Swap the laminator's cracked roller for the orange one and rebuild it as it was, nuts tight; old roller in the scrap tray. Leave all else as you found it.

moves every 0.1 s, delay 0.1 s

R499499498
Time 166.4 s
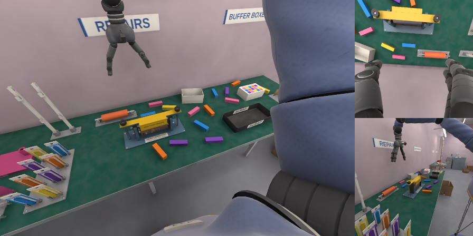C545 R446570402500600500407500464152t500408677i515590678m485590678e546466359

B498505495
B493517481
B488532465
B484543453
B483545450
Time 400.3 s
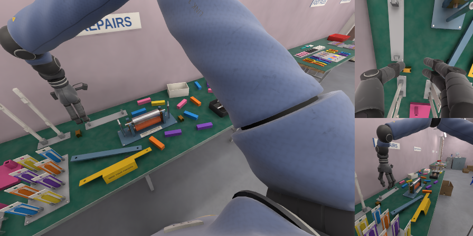C545 R378618365499600503552503415045t500466677i515533678m485533678e480494352

R465534494
R479537497502500501500e477536499
R491531499e490535508
R498523499
R501511501
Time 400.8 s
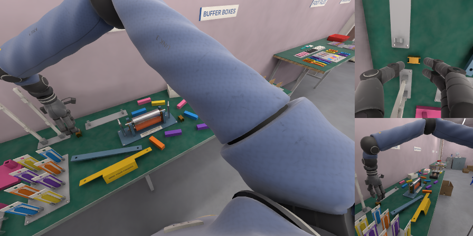C545 R364635363498600504552504415045t500466677i515533678m485533678e469510351

hold
hold
hold
hold
hold
hold
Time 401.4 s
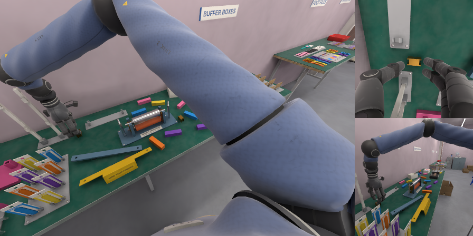C545 R364637363498600504552505415045t500466677i515533678m485533678e469510351

hold
hold
R501499500
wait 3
R501506499
R502513500
R502516500
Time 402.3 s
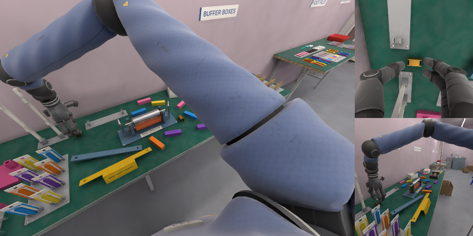C545 R365639364498600504552505415045t500466677i515533678m485533678e469512352

R501513500500500501500
R500508498
hold
hold
Rt500505500i500495500m500495500
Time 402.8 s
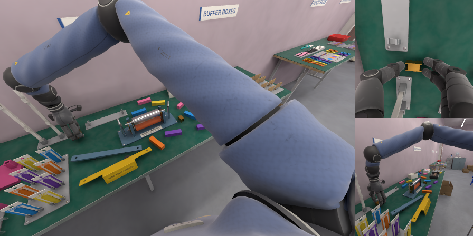C545 R365644364497600504552505415045t500466677i515533678m485533678e469515353

R501499500t500508500i500492500m500492500
Rt500504499i500496499m500497499
Rt500507497i500495498m500495498
Rt500508497i500495498m500493498
Rt500506498i500496499m500495499
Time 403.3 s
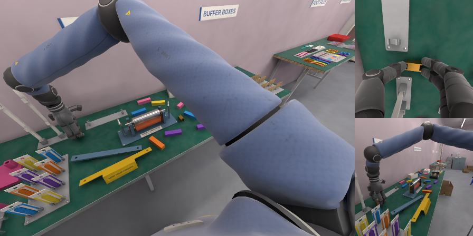C545 R365644364497600504552505415034t500471676i515527677m485529678e469515353

Rt500506499i500496499m500494499
hold
hold
R500488499m500493498
R501476499
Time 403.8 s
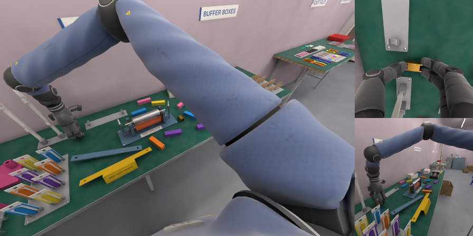C545 R365644364497600504552505415033t500472676i515527677m485528678e469514353

R505463499t500507498i500496499
R512455499
R524450501499500501500t500508498i500495499m500492498e530466507
R537451502498500502500t500509497m500491498
R551459502498500503500t500510497i500494499
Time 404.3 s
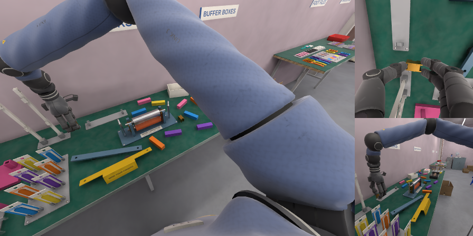C545 R372623364496600504552506415032t500472676i515526677m485528678e483498356

R562467503497500503500m500490497
R568475503497500503500m500489497e575481528
R571478502496500503500t500509498i500498500m500487497e578484525
R571480502496500503500e580488521
R570481502497500503500e580492517
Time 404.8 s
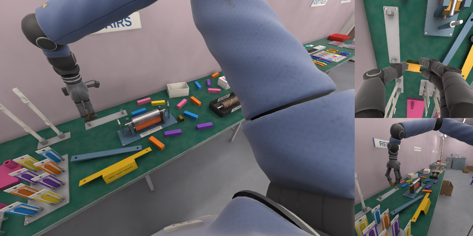C545 R404609365489599500551506414029t500473676i515522677m485529678e523487369

R566483502497500503500e576495512
R562486502497500502500e571497508
R552496501497500502500e557504506
R540507500
R527521500498500501500
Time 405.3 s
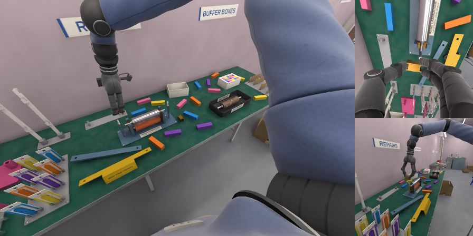C545 R435603367483598496551506414029t500474676i515522677m485529678e556486373

R516528500
R508528499
R503520498
R501510498
hold
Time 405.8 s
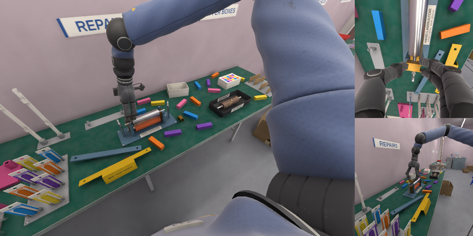C545 R442616367482598495551505414029t500474676i515522677m485529678e560494377

hold
hold
R499499499
hold
hold
hold
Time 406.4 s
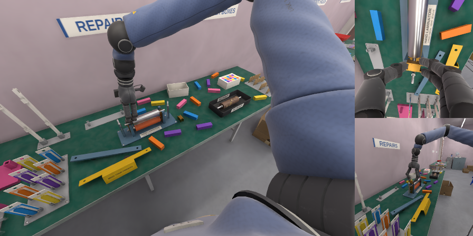C545 R442616367482598495551505414029t500474676i515522677m485529678e560494377

hold
hold
R499498499
hold
Rt500509497i500499500m500486496
R499499498
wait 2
R500500499500497499500
R500502500500494499500e496499500
R499504500501494499500
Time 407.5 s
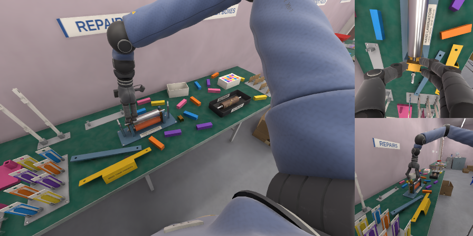C545 R442617367483598494553504416029t500474676i515522677m485529678e558494377

R499504500501495500500
R499503498500497500500
R498501498
R497500497
R496500497i500501500
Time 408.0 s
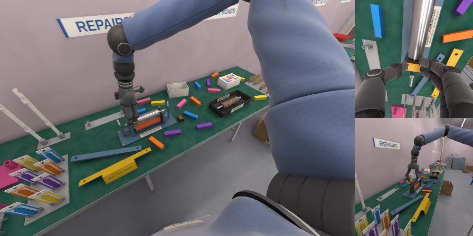C545 R441619367484598494558504419029t500474676i515522677m485529678e557494377

R496500497502500498500
R496501497503500495500
R496502496505500493500
R496503497506500491500
R497504497505500492500
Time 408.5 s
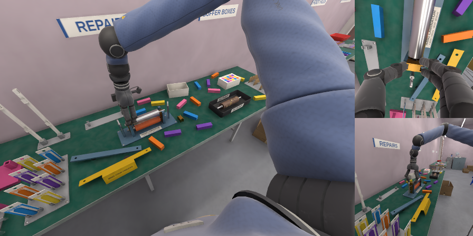C545 R440621366491600499559504419029t500474676i515522677m485529678e545491375

R498504498504500493500
R500498500500500501500m500488496
R501498500
Rm500486496
hold
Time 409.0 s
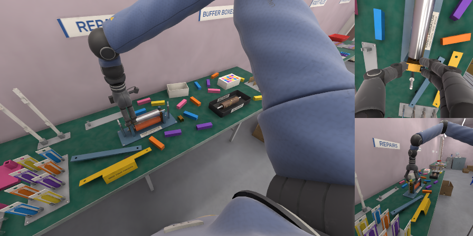C545 R440621366495600501559503420029t500474676i515522677m485529678e543490374

hold
hold
R499495499
R499492499
R499490499
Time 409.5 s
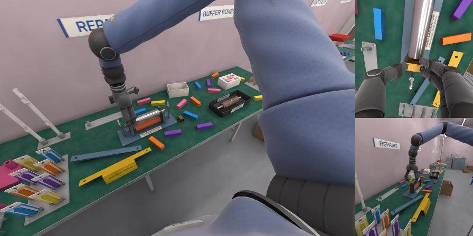C545 R440620366495600501559504420029t500474676i515522677m485529678e544489374

R500491498
R500494499
R500497499
hold
hold
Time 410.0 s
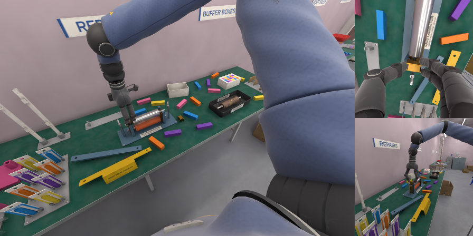C545 R440618366495600501559504420029t500474676i515522677m485529678e544488374

R501497500498500503500
R503496501496500506500
R506496502495500508500
R505497502496500508500
R502497501
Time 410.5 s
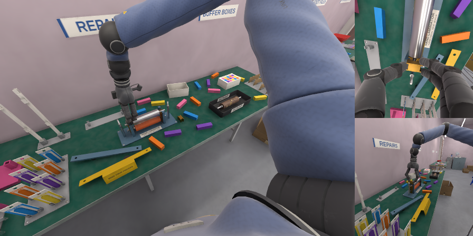C545 R442617367485599495559505419029t500474676i515522677m485529678e556493376

R500498499499500501500
R498498498499500500500
hold
hold
hold
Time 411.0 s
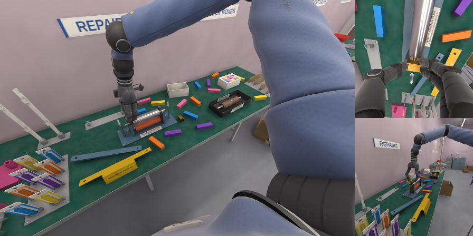C545 R442616367484598494559504419029t500474676i515522677m485529678e558494377

hold
hold
R500499498
R500501499499500501500
R501503500498499502500
R501504500
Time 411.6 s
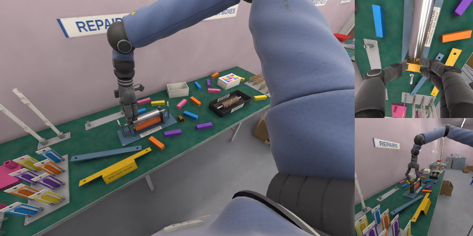C545 R442618367483598492559504420029t500474676i515522677m485529678e560495378

R500503500499499501500e504504502
R498502498e501502501
R498501497
R497500497
R496499497
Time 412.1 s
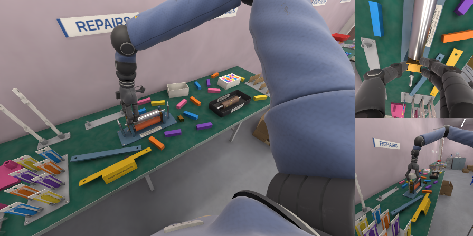C545 R441619367482598491560504420029t500474676i515522677m485529678e559496378

R496500497501500498500
R497501497503500496500
R497502497505500493500
R497503497506500491500
R497504497505500491500
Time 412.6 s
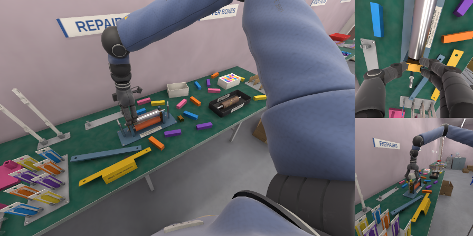C545 R440621366491599497560503420029t500474676i515523677m485529678e549493376

R498504498504500493500
R500498499500500500500m500488496
hold
Rm500486496
hold
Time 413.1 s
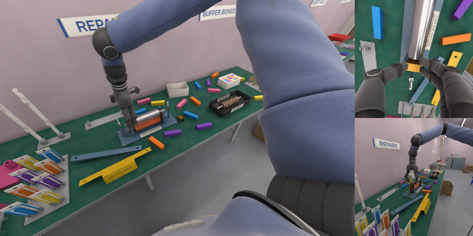C545 R440621366494600498560502420029t500474676i515523677m485529678e545492375

hold
hold
R500499499t500508497m500487496
Rt500504499m500494498
Rt500499500m500501500
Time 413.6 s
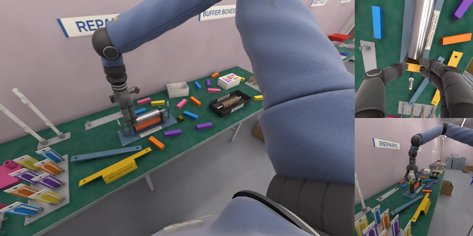C545 R440621366494600498560502420030t500473676i515523677m485529678e546492375

Rt500498500i500502500m500502500
Rt500497500i500504500m500503500
Rt500496500i500505500m500504500
Rt500495500i500508500m500505500
hold
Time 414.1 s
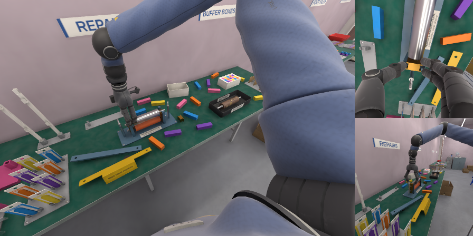C545 R440621366494600498560502420040t500468676i515528677m485533678e546492376

Rm500501500
Rt500499500i500502501m500499500
Rm500498500
hold
Ri500501500
hold
R499491499
R500481499
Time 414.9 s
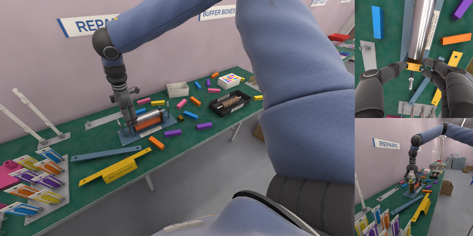C545 R440621366494600498560502420045t500466676i515533678m485533678e546491375

R503470500
R509464502e517481491
R520467507501501500500e526482491
R531475512501502499500e534487493
R545484517501502499500e544494495
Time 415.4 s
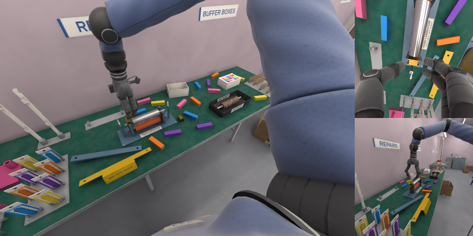C545 R446606369493600499560503420045t500466676i515533678m485533678e557483371

R556489522501502499500e554497494
R563492524501503498500e559500493
R565492524501503498500e559502491
R565492524502503498500e558503488
R565493525502503498500e557504486
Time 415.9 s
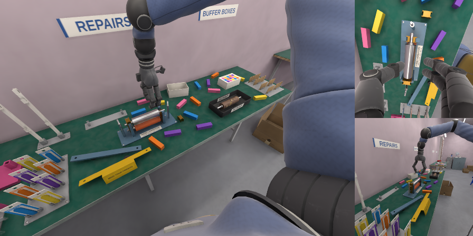C545 R477601381495600501556504417045t500466676i515533678m485533678e588482366

R560500523502503498500e550509488
R553510520502502498500e542513492
R541523515502502498500
R530534511
R518542506
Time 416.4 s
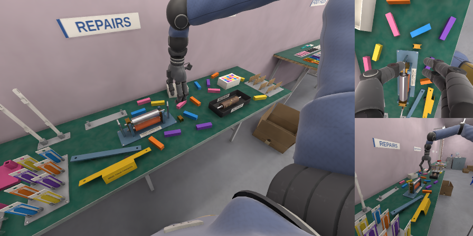C545 R504607392496600504552505415045t500466676i515533678m485533678e608490363

R509546502e500525513
R503548500e495524514
R500546498e493525515
R499538498e498529514
R500528498e504533512
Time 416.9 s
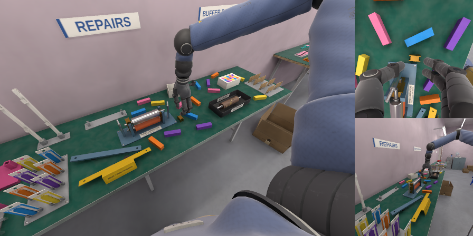C545 R508632393498600504552504415045t500466676i515533678m485533678e607502370

R500516499e506527508
R500505499
hold
hold
hold
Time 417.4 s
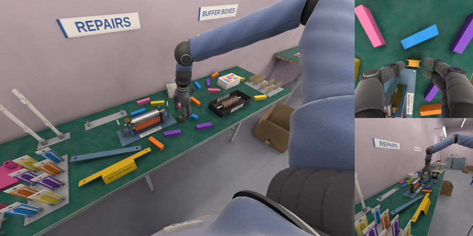C545 R508638393497600504552505415045t500466676i515533678m485533678e608509372

hold
hold
R499505499500501500500
R499511499e501517505
R499515499e502525507
R499513499e503524506
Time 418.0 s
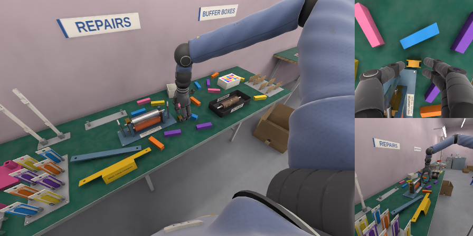C545 R508641393497600504552505414045t500466676i515533678m485533678e608514374

R500507499
hold
hold
Rt500504500i500496500m500497500
R499499499t500511500i500488500m500489500
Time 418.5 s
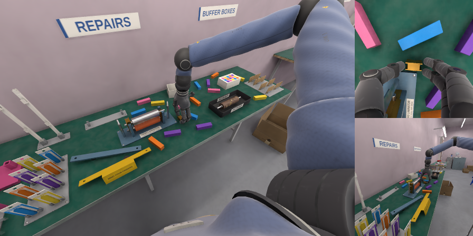C545 R508644393497600504552505414045t500466676i515533678m485533678e609517374

Rt500502500i500498500m500498500
Rt500499500i500499500m500499500
Rt500504499i500497499m500498500
Rt500508498i500494498m500495499
Rt500506499i500496499m500497499
Rt500506499i500495499m500496499
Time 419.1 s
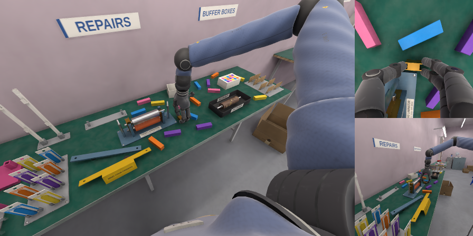C545 R508645393497600504552505414034t500472676i515528678m485528678e608517374

Rt500507498i500495499m500495499
Ri500494499
Rt500508498i500493499m500494499
R500497499
R500488499
R500475499
R499459499i500493498m500494498
R499446499e506475488
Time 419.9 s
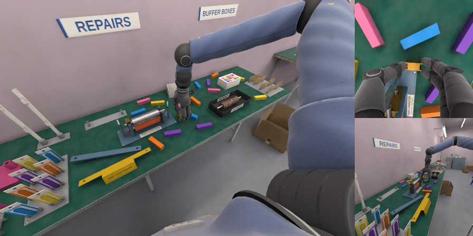C545 R508636393497600504552505414034t500472677i515528679m485528678e611513372

R498438499t500509497i500492497m500493498e505470486
R495436499500500499500t500510497i500491497m500492498e501467486
R487444497501500498500t500511497
R478456496502500496500e471464496
R468473495502500494500e452460500
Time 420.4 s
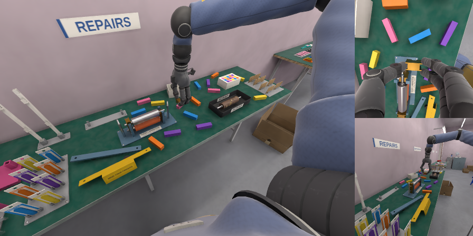C545 R504607393499600506551506414033t500472677i515527678m485527678e607495366

R460484494503500494500e443467504
R456495492504499494500e439480508
R454502492504499494500e435488510
R459512492503500494500
R469521493503500496500
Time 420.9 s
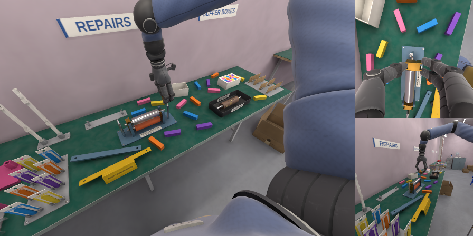C545 R483606390511599512552504415033t500472677i515527678m485527678e575483370

R482526496502500498500
R493523498
R498516498
R499506498
hold
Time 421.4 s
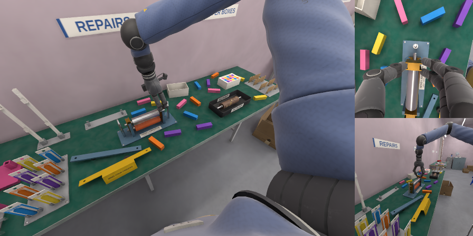C545 R478616389512598513552505415033t500472677i515527678m485527678e566489374

hold
hold
hold
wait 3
R500500498500500499500
R501503498501501498500
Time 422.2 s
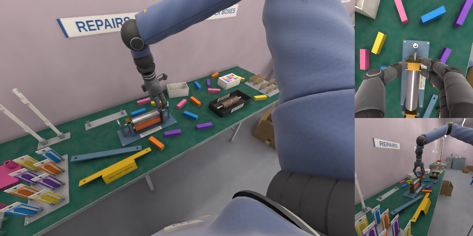C545 R478616389512598513553505415033t500472677i515527678m485527678e566489374

R500504499
R500503500
R502501500
R503499500
R503499501499500502500e509502500
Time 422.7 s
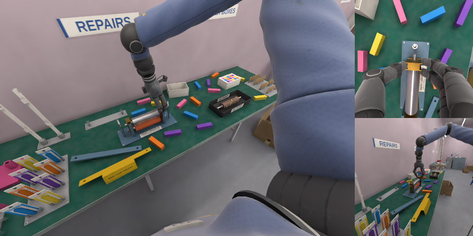C545 R479619389514598514552505415033t500472677i515527678m485527678e565490374

R503500501498500504500
R503501501496500506500
R503503501495500508500
R502504501495500509500
R502504500496500508500
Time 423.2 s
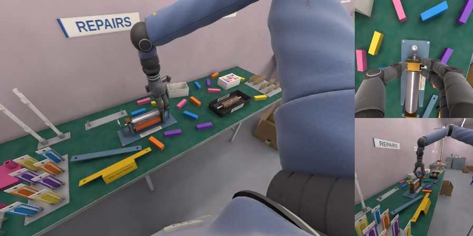C545 R480620390504600508551504414033t500472677i515527678m485527678e578495375

R501504499
R500504498499500501500
hold
R499498499500500500500
R500498499
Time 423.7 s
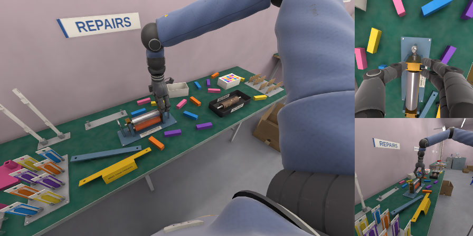C545 R480622390499600505551505414033t500472676i515527678m485527678e582497376

hold
hold
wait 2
R500499499t500508497i500494498m500494498
R500499499499501500500t500503499i500498499m500498499
Rt500499500i500501500m500501500
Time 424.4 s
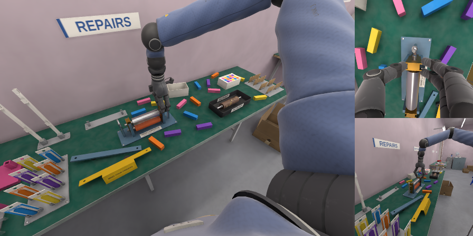C545 R480622390498600505551505414033t500472676i515528678m485528678e582497376

Rt500498500i500502500m500502500
Rt500497500i500503500m500503500
Rt500496500i500504500m500504500
Rt500496500m500504500
Rm500502500
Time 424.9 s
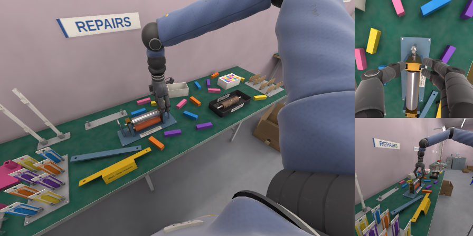C545 R480622390498600504551504414043t500467677i515532678m485532678e582497376

hold
hold
R499488498
R499477498
R496468495
R491466491500501500500t500503500i500497500m500497500
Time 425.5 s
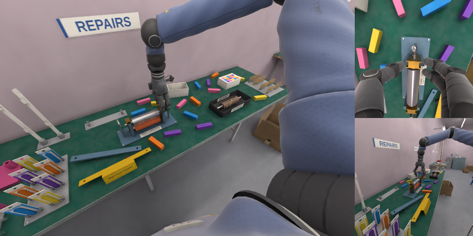C545 R480616390498600504551504414045t500465677i515533678m485533678e583494374

R481472483500502500500t500504499e488485495
R473483475499503500500t500503500e479489499
R462492465498505501500t500504499i500497499m500497499e470495503
R455498458498506502500t500500501i500499500m500499500e463499505
R450501453498506502500t500499500i500501500e456502506
